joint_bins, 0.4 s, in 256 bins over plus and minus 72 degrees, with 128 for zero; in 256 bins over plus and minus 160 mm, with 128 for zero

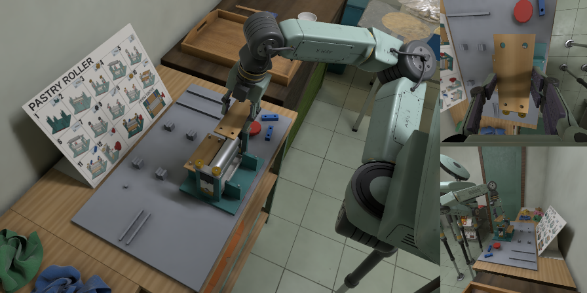R joints 89 110 -59 119 -63 96 130, 590 -129 229, 19 -1 -98, -98 0 -19, 57. Torso joints 620. Camera 345 428 845, 29 -56 -77, -88 -47 0

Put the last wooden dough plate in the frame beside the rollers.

134 125 131 154 130 119 146 102 128
